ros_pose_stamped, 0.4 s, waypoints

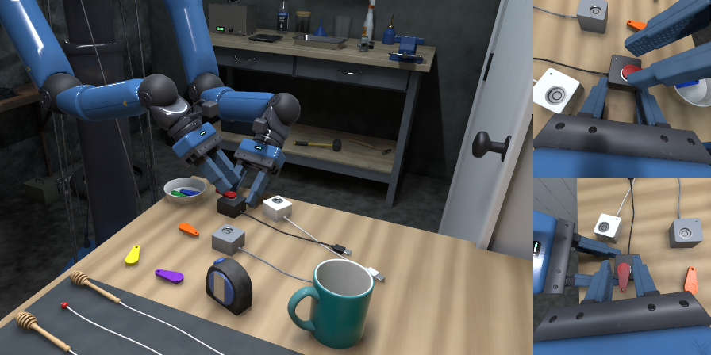R 629 156 63, 51 47 -72, 67 -74 0, 32. L 626 185 21, 39 -63 -67, -85 -53 0, 44. Camera 1348 -133 462, -79 41 -45, 44 90 5
right_pose: {position: {x: 0.6292, y: 0.1561, z: 0.0631}, orientation: {x: -0.865, y: -0.334, z: -0.349, w: 0.136}}
right_gripper: {position: 0.0324}
left_pose: {position: {x: 0.6257, y: 0.1854, z: 0.0209}, orientation: {x: 0.799, y: -0.444, z: 0.356, w: 0.195}}
left_gripper: {position: 0.0442}

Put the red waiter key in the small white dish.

right_pose: {position: {x: 0.6334, y: 0.1594, z: 0.0496}, orientation: {x: -0.843, y: -0.322, z: -0.402, w: 0.156}}
left_pose: {position: {x: 0.6257, y: 0.1855, z: 0.0213}, orientation: {x: 0.799, y: -0.444, z: 0.356, w: 0.195}}
left_gripper: {position: 0.0342}
